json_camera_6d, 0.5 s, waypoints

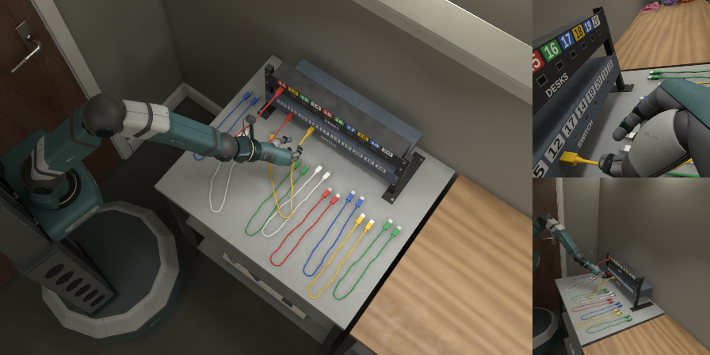R 81 -97 1707, 50 -37 79, 76 62 -19, 10, tips 15 29 124, 15 64 125, 6 44 74. Base. Camera 2480, -1 -38 -92
{"arm": {"position": [0.081, -0.097, 1.707], "rotation": [0.421, -0.690, -0.589, 0.759, 0.624, -0.188], "gripper": 0.010, "thumb": [0.015, 0.029, 0.124], "index": [0.015, 0.064, 0.125], "middle": [0.006, 0.044, 0.074]}, "base": [0.000, 0.000, 0.000]}

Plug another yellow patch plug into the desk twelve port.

{"arm": {"position": [0.076, -0.090, 1.706], "rotation": [0.427, -0.696, -0.577, 0.756, 0.625, -0.195], "gripper": 0.008, "thumb": [0.015, 0.031, 0.124], "index": [0.015, 0.062, 0.125], "middle": [0.006, 0.044, 0.074]}, "base": [0.000, 0.000, 0.000]}
